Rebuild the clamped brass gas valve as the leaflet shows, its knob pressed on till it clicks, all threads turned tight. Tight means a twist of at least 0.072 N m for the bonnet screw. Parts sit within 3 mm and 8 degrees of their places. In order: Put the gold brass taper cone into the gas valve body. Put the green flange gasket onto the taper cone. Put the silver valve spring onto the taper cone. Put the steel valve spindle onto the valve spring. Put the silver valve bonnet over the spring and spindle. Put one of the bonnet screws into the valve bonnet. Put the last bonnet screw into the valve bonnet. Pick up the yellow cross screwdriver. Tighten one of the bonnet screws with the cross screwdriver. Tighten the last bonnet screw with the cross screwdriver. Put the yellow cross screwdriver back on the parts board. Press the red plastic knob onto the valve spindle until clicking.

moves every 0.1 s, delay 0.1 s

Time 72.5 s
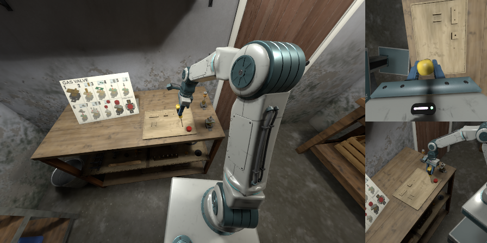C550 R492631377469595496487500599033e538531308

R505510500
R501508500500500501500
R501507500
hold
R501502500
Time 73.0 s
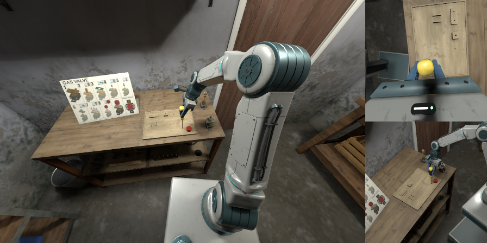C550 R494634377463593495487500599033e540532310

hold
hold
R501502500500500497509
R501503500501500494500
R502503500501500490500
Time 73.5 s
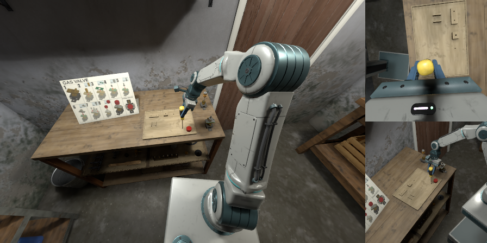C550 R495635377466594496487500599033e539532310

R502503500502500487509
R503503501502500486500
R503503501502500485500
R503502501502500485500
R502502501502500486500
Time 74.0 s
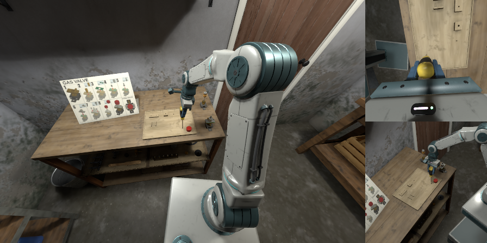C550 R496635377487599498487500599033e532531309

R502502500502500489500
R503501500501500491500
R502501501
hold
hold
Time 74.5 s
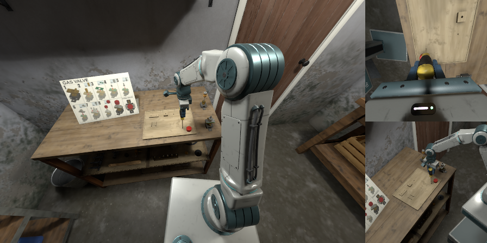C550 R497635377500600500487500599033e528532309

hold
R500501500501500500490
R500499500
R501490500
R502477500500499500500
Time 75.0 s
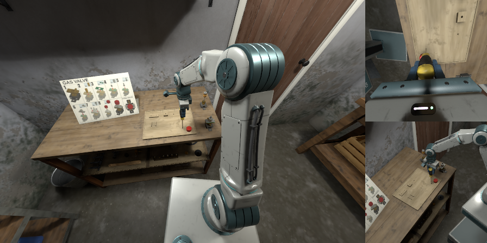C550 R497635377500600500487500599033e528531308

R507464500500495500500
R513458501500491500500
R524459504500487500500
R534465506499483500500
R544474507499481500500
